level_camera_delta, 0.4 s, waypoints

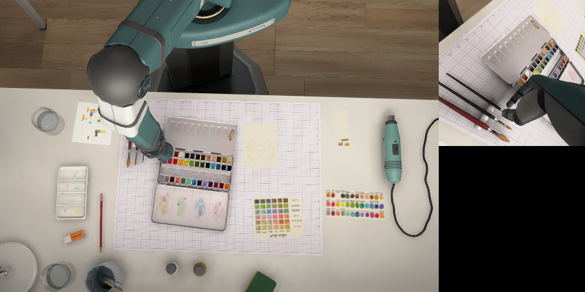R -212 1236 217, -62 78 2, 77 62 -16, 0, tips 15 36 124, 16 58 125, 6 43 74. Camera 2021, 0 98 19, 100 0 0

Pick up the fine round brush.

R487515497500499500500t500500500i500500500m500500500
